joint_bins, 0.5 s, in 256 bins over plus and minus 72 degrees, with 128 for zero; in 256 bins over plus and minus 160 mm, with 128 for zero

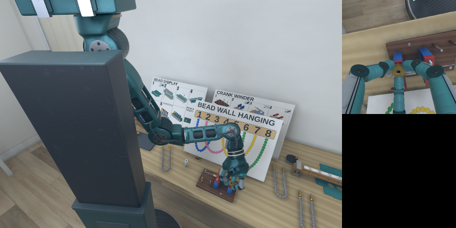R joints 87 18 81 -37 -83 -112, 39 -431 83, 1 0 -100, 91 42 0, 19, tips 0 -18 153, 14 8 153, -18 10 153. Torso joints 840. Base. Camera -426 -240 738, 83 10 -56, 10 -99 -3

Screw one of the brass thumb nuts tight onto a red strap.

129 147 97 129 89 195 8 128 128 128 128 128 128 128 128 128 128 128 128 128
